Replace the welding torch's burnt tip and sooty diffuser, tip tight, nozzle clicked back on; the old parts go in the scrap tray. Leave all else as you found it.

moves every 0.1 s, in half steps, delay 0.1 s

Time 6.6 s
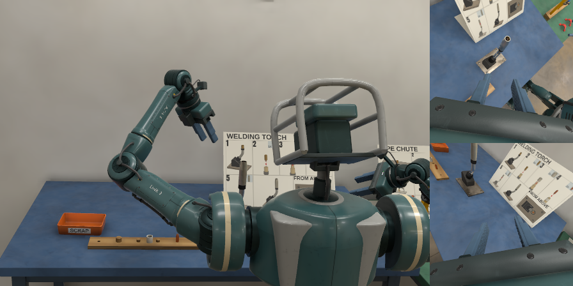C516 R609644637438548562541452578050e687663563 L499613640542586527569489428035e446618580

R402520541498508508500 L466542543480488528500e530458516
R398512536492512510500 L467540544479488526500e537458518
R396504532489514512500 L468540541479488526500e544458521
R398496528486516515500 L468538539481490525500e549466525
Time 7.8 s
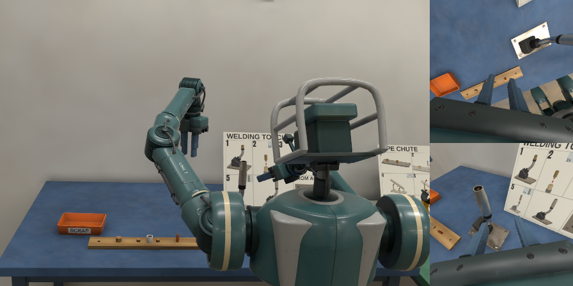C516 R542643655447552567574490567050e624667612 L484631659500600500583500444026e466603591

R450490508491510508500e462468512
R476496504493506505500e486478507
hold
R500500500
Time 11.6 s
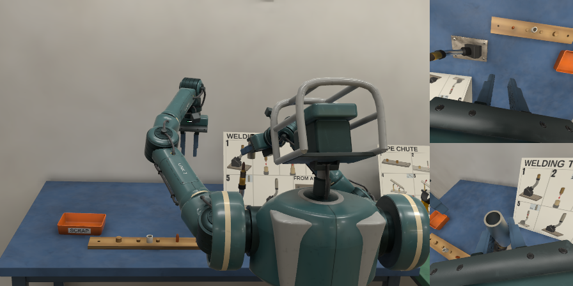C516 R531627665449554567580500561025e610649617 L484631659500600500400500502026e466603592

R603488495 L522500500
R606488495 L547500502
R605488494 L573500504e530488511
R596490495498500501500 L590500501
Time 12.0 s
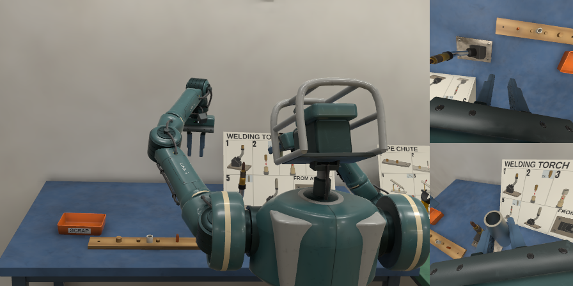C516 R554624664449554567580499561025e626653617 L491631659500600500400500502026e468603593

R577492496e550510488 L600498502
R554494497e530508491 L602498503
R529496500 L599500503
L590500501
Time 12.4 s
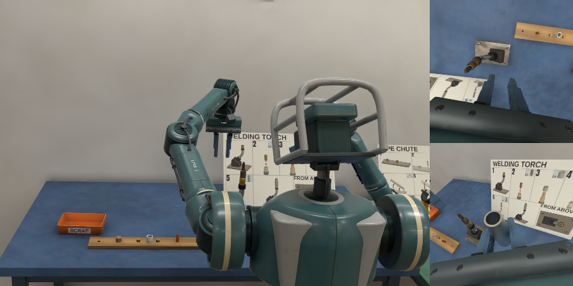C516 R569623663449554567580500561025e637655614 L513631660499600500400499502026e479601596

R500500500 L572500502
L550500502
L526500502
L507500500
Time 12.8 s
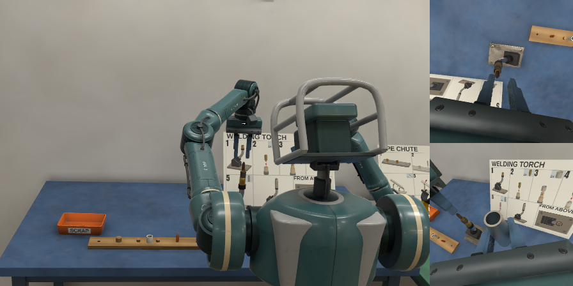C516 R569623663449554567580500560025e638655614 L527631660499600500400499502026e490601600

hold
hold
L503518501500500500495
L504538502
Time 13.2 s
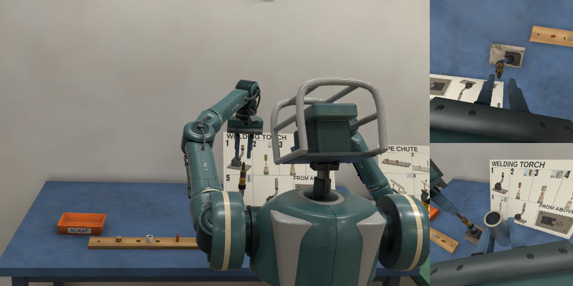C516 R569623663449554567580500561025e638655614 L527631660500600500400500502026e490601600

L504544502
L504538502
L504524502
hold
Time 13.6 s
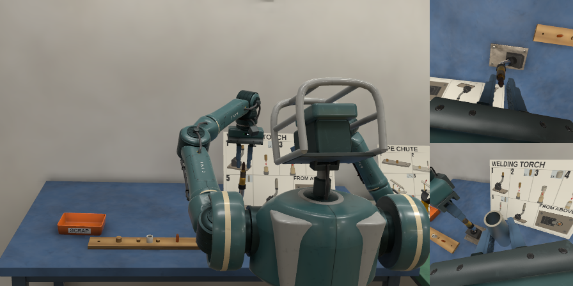C516 R569623663449554567580500561025e638655614 L528640661500600500400500502021e487604601

hold
L499498498502500499479
L500500500
L500500500500500500500
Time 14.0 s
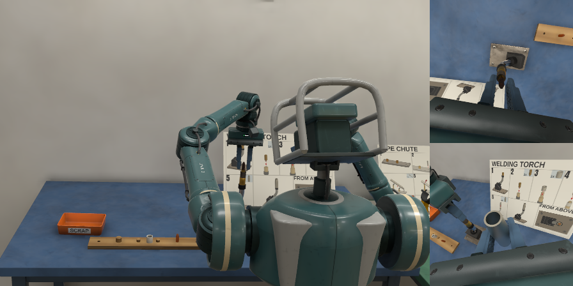C516 R569623663449554567580500561025e638655614 L528640661500600501400500502015e487605601

hold
hold
hold
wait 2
L500500500500454500500
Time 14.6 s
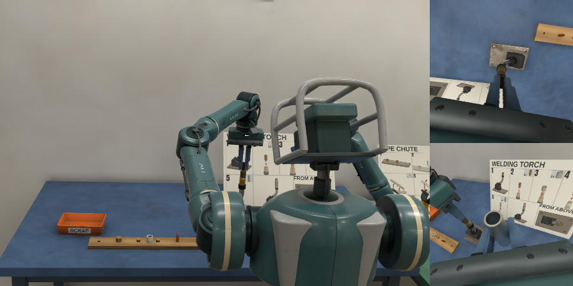C516 R569623663449554567580500561025e638655614 L528640661500600500400500502008e487605601

L500500500500408500500
L500500500499392498500e501488494
L500500500499390498500
L500500500500390500500
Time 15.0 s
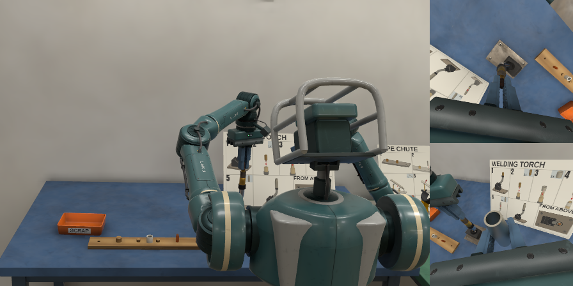C516 R569623663449554567580500561025e638655614 L528640661500600500419500441008e487603600

L500500500500390500500
L500500500500392500500
L501500502500392500500
L501500502500390500500e505486494
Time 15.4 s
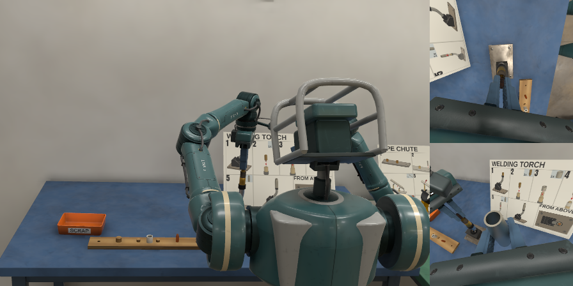C516 R569623663449554567580500561025e638655614 L528640661499600500489500401008e487602600

L501500502500390500500
L501500502500390500500
L501500502502390499500
L501500502502392499500
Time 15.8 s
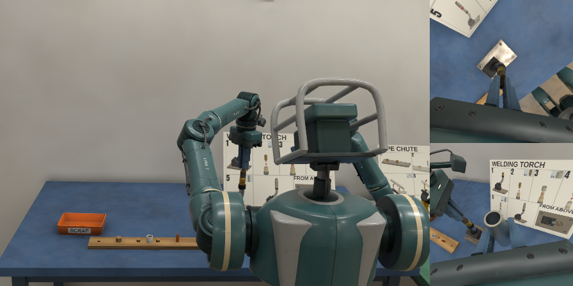C516 R569623663449554567580500561025e638655614 L528640660500600500567500426008e489599598

L501500502500392500500
L501500502500390500500e510484493
L501500502500392500500
L501500502500392500500
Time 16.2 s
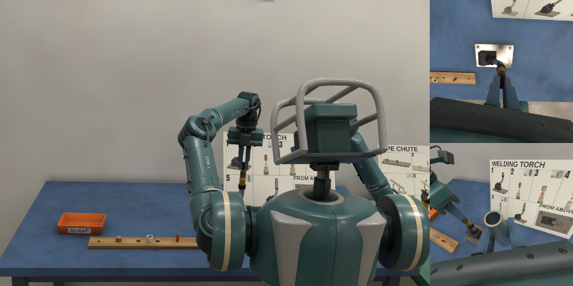C516 R569623663449554567580500561025e638655614 L528640660500600500600500499008e489597597

L501500502500392500500
L501500502500390500500
L501500502502390499500
L501500502502390499500
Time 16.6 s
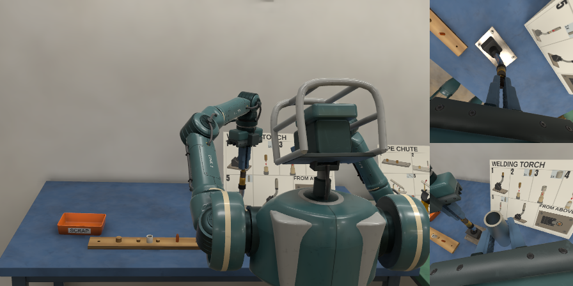C516 R569623663449554567580500561025e638655614 L528640660499600500568501574008e491594596

L501500502499392498500e512484492
L501500502499390498500
L501500502500390500500e505494497
L501500502500392500500
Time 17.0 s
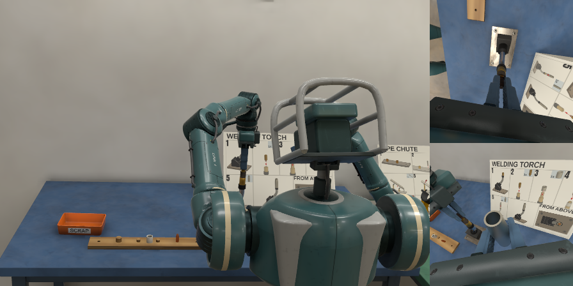C516 R569623663449554567580500561025e638655614 L528640660500600500491500600008e493591595

L503500501502398499510
L503498501502436499500
hold
L498500501
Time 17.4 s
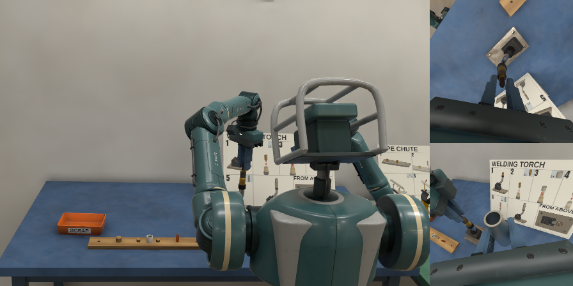C516 R569623663449554567580500560025e638655614 L529640661500600500437500578018e494590594

L498500501500500500500
L500500500
hold
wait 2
L500500500500546500500
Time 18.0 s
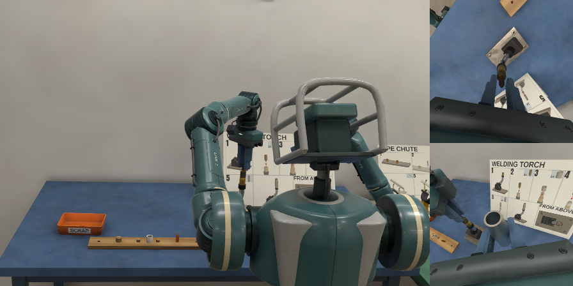C516 R569623663449554567580500561025e638655614 L528640661500600500437500578018e494590594

L500500500500590500500
L497500499500606500500
L499500498501608502500
L500502500501608502500
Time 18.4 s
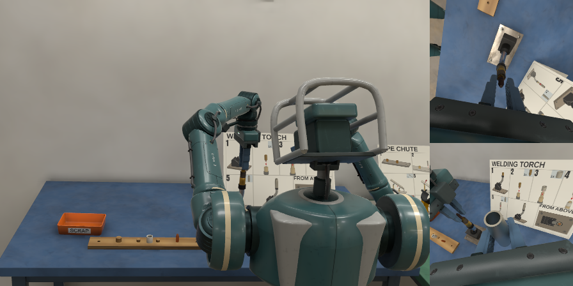C516 R569623663449554567580500561025e638655614 L528640661500600500485500599018e492592595

L500500500500606500500
L498500501500606500500
L500500500500606500500
L500500500500606500500
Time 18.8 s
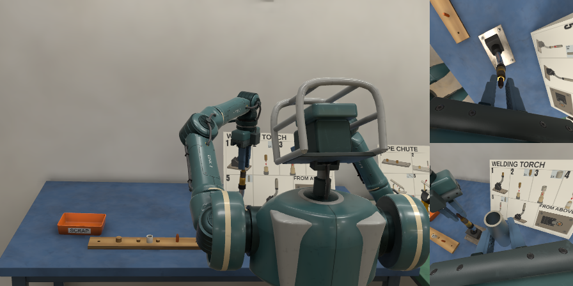C516 R569623663449554567580500561025e638655614 L528640661500600500562500578018e490595597

L500500500502606499500
L500500500502606499500
L499502498501608502500e497506502
L500500500501606502500
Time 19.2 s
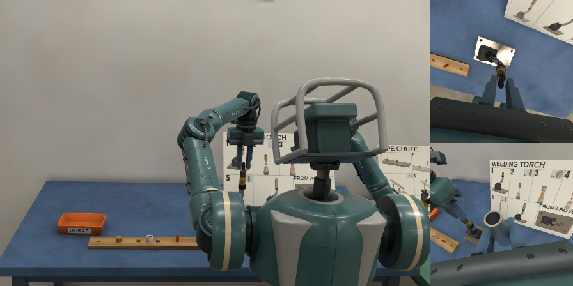C516 R569623663449554567580500561025e638655614 L528640661500600500600500508018e489598598

L502500499500606500500
L500500500500608500500
L500502500500608500500
L500500500500608500500
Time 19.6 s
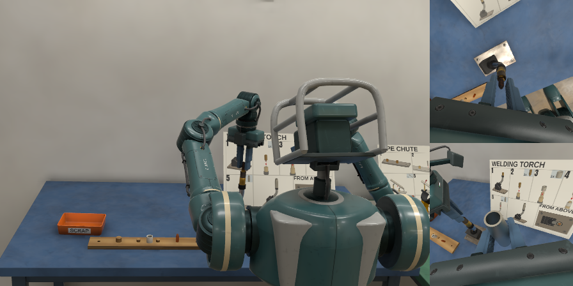C516 R569623663449554567580500561025e638655614 L528640661500600500575500433018e488600599

L500500500500608500500
L500500500500608500500
L500500500500606500500e498504501
L500500500500606500500
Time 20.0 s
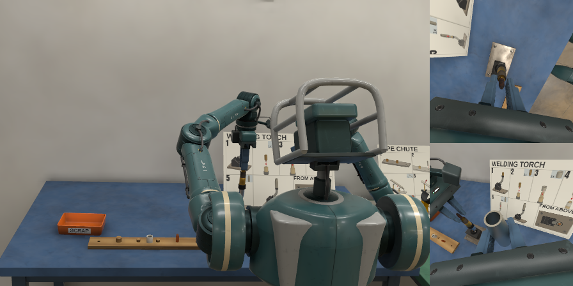C516 R569623663449554567580500561025e638655614 L528640661500600500502500400018e488602600

L500500500500606500500
L497502499500606500500
L497500499500608500500
L500500500500608500500
